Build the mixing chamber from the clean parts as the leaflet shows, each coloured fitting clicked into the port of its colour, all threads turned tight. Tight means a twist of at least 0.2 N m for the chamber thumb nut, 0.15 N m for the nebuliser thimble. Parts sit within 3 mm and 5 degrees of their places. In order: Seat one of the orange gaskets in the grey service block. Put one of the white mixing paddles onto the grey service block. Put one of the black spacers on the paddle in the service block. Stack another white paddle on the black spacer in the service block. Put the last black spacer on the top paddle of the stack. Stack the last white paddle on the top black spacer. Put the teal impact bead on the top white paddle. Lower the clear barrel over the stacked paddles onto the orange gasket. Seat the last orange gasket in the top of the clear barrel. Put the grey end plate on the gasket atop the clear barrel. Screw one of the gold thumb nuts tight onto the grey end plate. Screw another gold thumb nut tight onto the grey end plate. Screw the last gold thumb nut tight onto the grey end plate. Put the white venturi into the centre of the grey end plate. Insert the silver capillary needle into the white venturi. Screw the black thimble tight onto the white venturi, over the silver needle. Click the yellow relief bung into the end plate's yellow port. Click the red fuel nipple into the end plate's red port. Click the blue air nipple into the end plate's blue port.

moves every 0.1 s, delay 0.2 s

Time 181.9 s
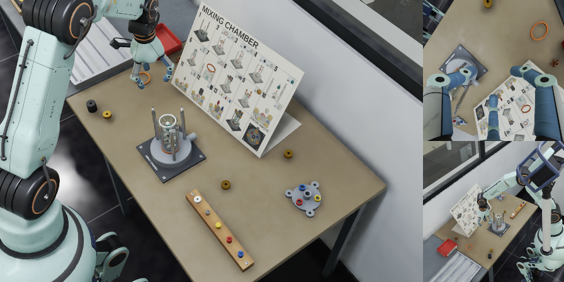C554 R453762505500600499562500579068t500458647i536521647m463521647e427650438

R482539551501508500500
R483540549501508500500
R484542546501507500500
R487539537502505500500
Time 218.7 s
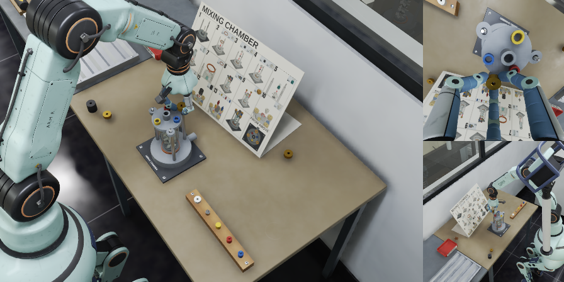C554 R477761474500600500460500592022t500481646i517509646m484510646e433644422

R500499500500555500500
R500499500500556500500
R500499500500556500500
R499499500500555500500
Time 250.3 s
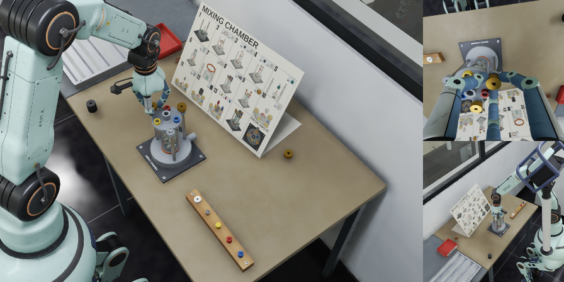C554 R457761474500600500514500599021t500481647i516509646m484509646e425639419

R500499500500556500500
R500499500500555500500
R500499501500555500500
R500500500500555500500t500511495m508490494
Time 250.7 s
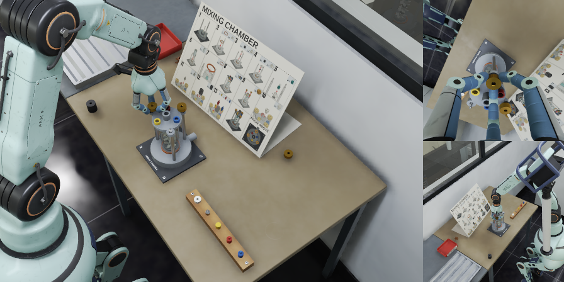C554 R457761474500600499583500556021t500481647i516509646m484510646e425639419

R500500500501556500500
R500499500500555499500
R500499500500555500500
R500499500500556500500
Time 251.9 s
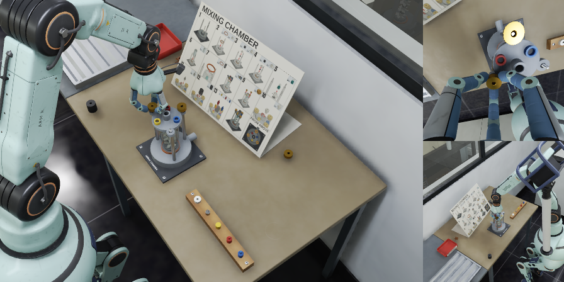C554 R457761474501600500474500403022t500482647i517509647m484510647e424639419

R500501500500455500500t500496500i504502500m496502500
R500501500500447501500i505500500
R500501500500444501500i505499500m499500500
R501501500501444501500i501499500
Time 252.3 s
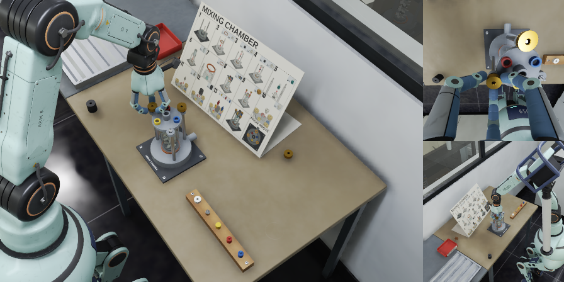C554 R457761474501600500517499402029t500478647i518513647m481511647e424639419

R500500500501444501500
R500500500500444500500
R500500500500445500500t500500499m500501500
R500500500500445500500
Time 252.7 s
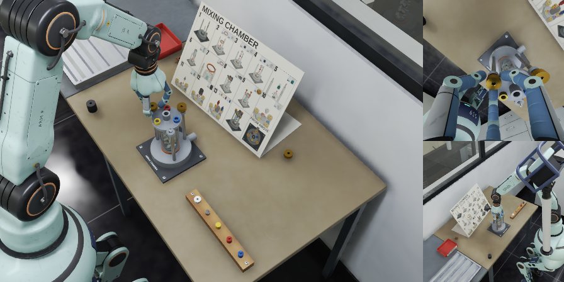C554 R457761474500600500585500448030t500477647i520512647m480511647e425639419

R500500500500446500500
R500500500500445500500
R500500500500445501500m500501500
R501501501500444501500m500504501
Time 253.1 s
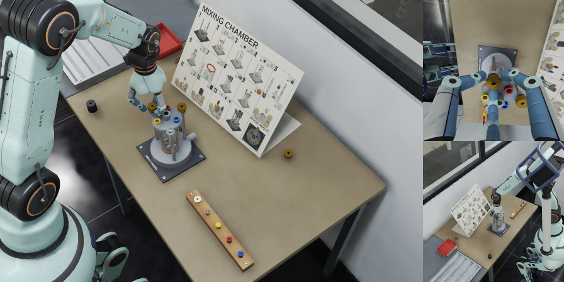C554 R457761474500600500596500528030t500477646i520512647m480509646e425639419

R501502501500446500500m499503501
R500501500500445500500
R500500499500444501500
R500500500500444501500
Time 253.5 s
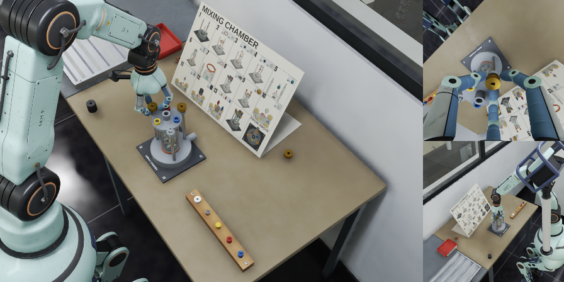C554 R457761474500600500544500590030t500477646i520512647m480511647e425639419

R500500500500444500500
R500500500500445500500
R500499500500446500500
R500500500500444500500
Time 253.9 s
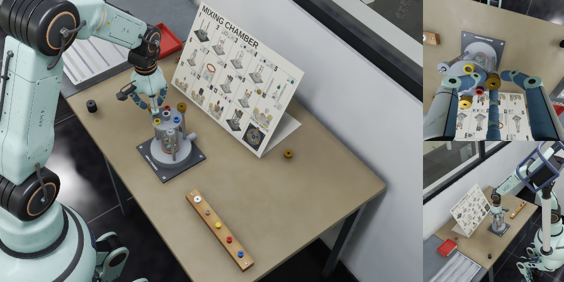C554 R457761474500600500462500593031t500477646i520512647m480512647e425639419

R500500500500444500500
R500500500500444500500
R500500500500445500500
R500500500500445501500
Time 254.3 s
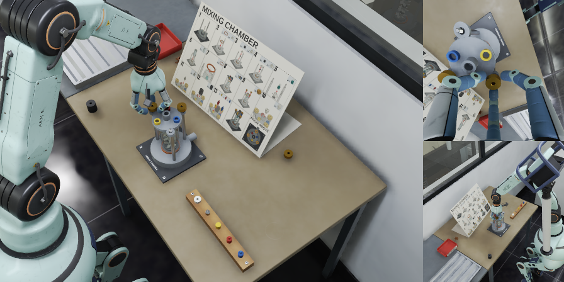C554 R457761474500600500406500533031t500477646i520512647m480512647e425639419

R500500500500446501500
R500500500501445500500
R500500500501448500500t500504500i496497500m505497500
R500500500500471500500
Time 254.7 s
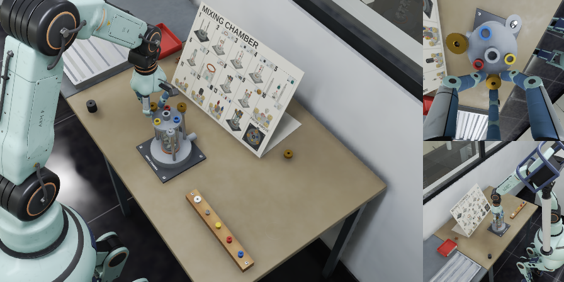C554 R457761474500600500412500453031t500477646i520512647m480512647e425639419

R500500500500494500500t500504500i495497500m505497499
Ri499500499m505497499
Rt500502499i496498498m503498498
Rt500505498i492496496m507495497
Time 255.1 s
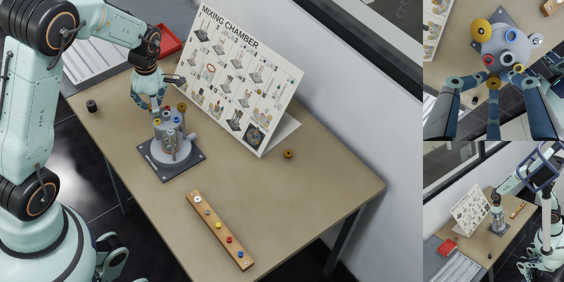C554 R457761474500600500433500425024t500480647i518510647m483510647e425639419

Rt500506497i491495496m508495496
R500500500500504500500i491495496
R500500500500524500500
R500500500500544500500
R500500500500554500500t500506498i491495496m508495496
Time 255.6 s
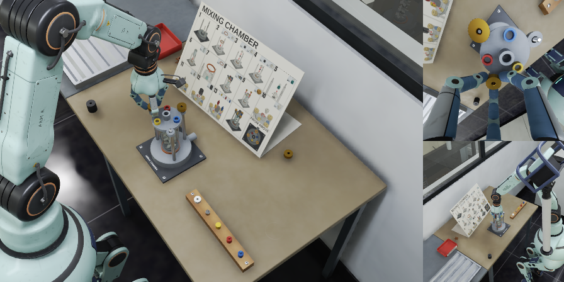C554 R457761474500600500428500431022t500481646i517510647m485509647e425639419

R500500500499556500500t500507497i490494495m509494495
R500499500499554500500t500508497i489494495m510494495
R500499500500556500500m510493495
R500500500500556500500
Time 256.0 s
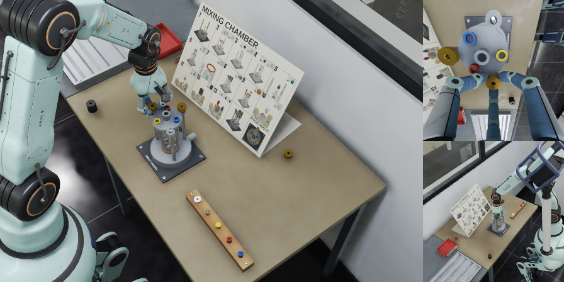C554 R457761474500600500400500503022t500480646i517509646m485509646e425639419

R500500500500555500500
R500499500500555500500m510494495
R500499499500555500500
R500500499499556500500
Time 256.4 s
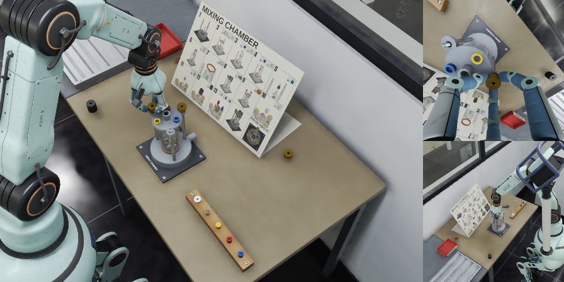C554 R457761475500600500435500576021t500480646i516509646m485509646e425639419

R499500500499556500500
R499499500500556500500
R499499500500555500500
R499499500500554500500
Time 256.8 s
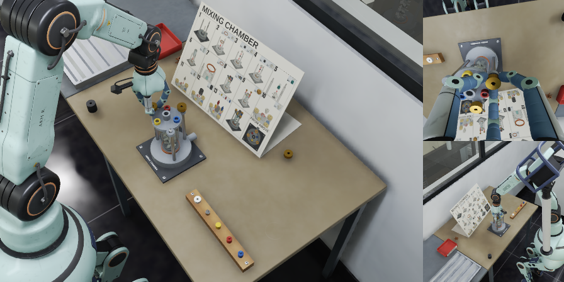C554 R457761474500600500514500599021t500481646i516509646m484509647e425639419

R499499500500554500500
R499499500500556500500
R499499500500555500500t500508496i490493494
R499500500500555500500i490494495m508490494
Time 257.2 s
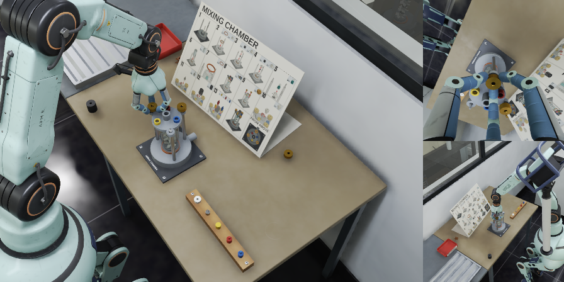C554 R457761474500600500583500556021t500481646i516509646m485510647e425639419

R500501500500555500500i489496495m508488494
R500500500500555500500
R499499500500555500500
R499499500500556500500
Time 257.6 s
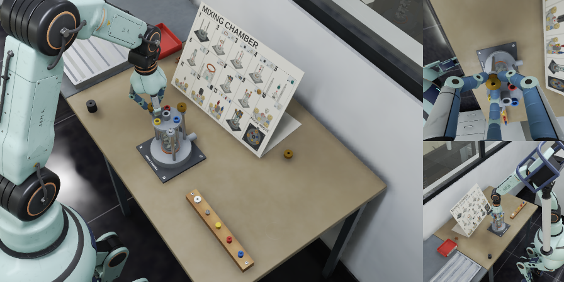C554 R457761474500600500597500476021t500481646i516507646m485512647e425639419

R499500500500555500500i489497495m509488494
R499500500500555499500
R499499500500556499500t500507497m508487494
R499499500500556500500
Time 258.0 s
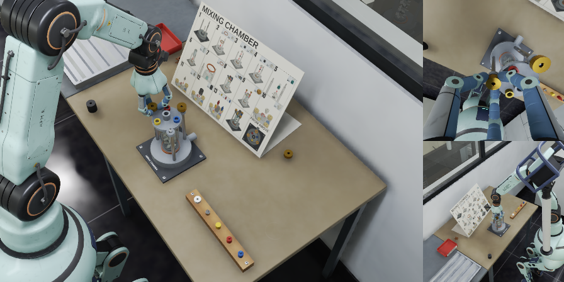C554 R457761474500600500548500412021t500481646i516508646m485511647e425639419

R499500500500552500500t500506498i491498497m507492496
R499500500500530500500t500502499i496501499m502497499
R499501501500502500500t500499500i500503500m499501500
R500501500501475501500t500497500i502503500m497501500
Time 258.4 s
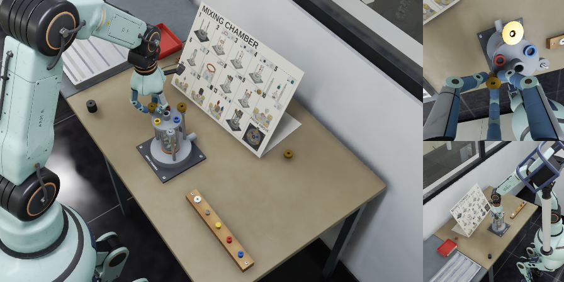C554 R457761474501600500473500404022t500481646i517506647m485511647e425639419

R500501500501455501500
R500502500500446501500m498501500
R501502501500444501500t500501500
R501501500501445501500i501499499
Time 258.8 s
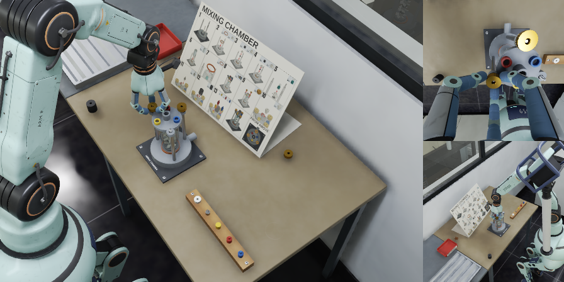C554 R457761474501600500517500402027t500478646i518511647m483512647e424639419

R500500500501445501500t500501500i501501500m498500500
R500499500500445500500t500499500
R500500500500445500500t500498500i501502500
R500500500500445500500m499499500
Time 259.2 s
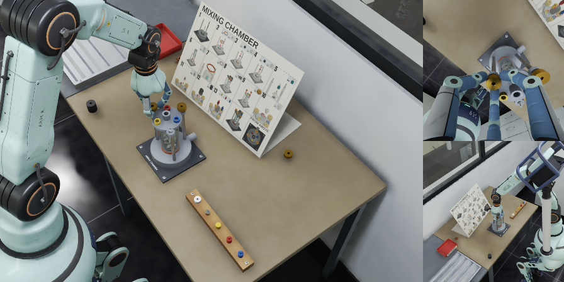C554 R457761474500600500585500448028t500479646i520510646m481513647e425639419

R500500500500445500500
R500500500500445501500
R500500500500445501500
R501501501500444500500m500505500
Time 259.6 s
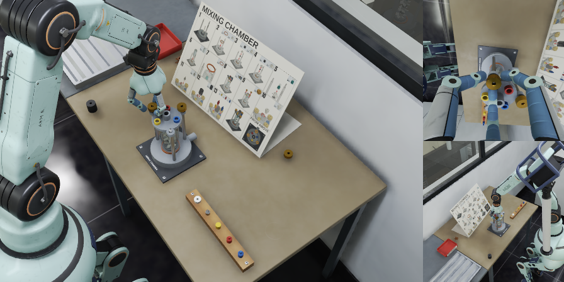C554 R456761474500600500596500528030t500477646i520511646m480508647e425639419

R501502501500445500500m499506500
R500501500500444501500m500502500
R500500500500445501500
R501500500500445500500
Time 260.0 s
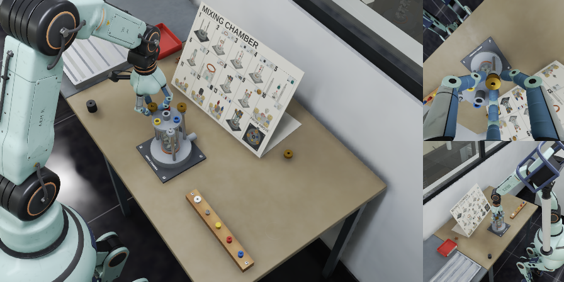C554 R457761474500600500543500590031t500477646i520512646m480512646e425639419

R500500500500445500500m500499500
R500500500500446500500
R500500500500445500500
R500500500500445501500
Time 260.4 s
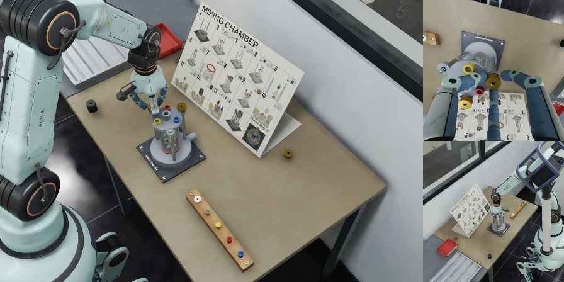C554 R457761474500600500462500592031t500477646i520512646m480512647e425639419

R500500500500445501500
R500500500500445500500
R500500500500445500500
R500500500500445500500
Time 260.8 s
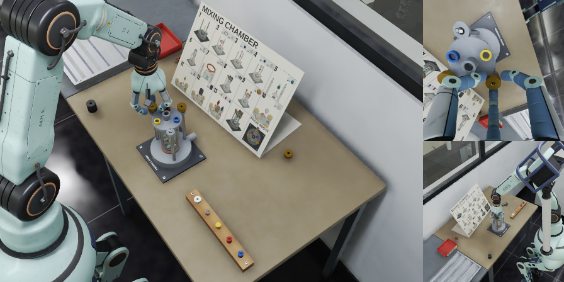C554 R457761474500600500406500534031t500477646i520512646m480512647e425639419

R500500500501445500500
R500500500501445500500
R500500500500450500500t500504500i496498500m504498500
R500500500500470500500
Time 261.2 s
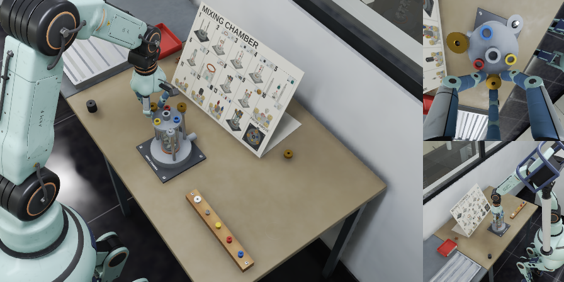C554 R457761474500600500412500453031t500477646i520512646m480512647e425639419

R500500500500494500500i496498500m504497500
Rt500499500i499500500m504497500
Rt500501500i499499500m501499500
Rt500504499i495497498m505497498
